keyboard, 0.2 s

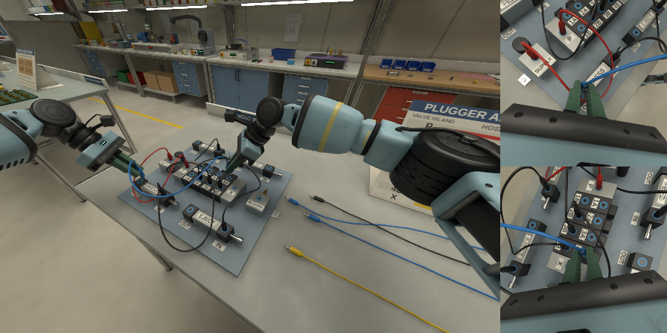R -61 338 391, -58 82 -3, -3 1 100, 12. L -345 341 376, 58 81 2, 3 1 -100, 12. Base. Head -1 41. Camera 428, 0 65 76, 100 0 0

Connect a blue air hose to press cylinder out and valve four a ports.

R> f4 x12 L> a8 f5 x12
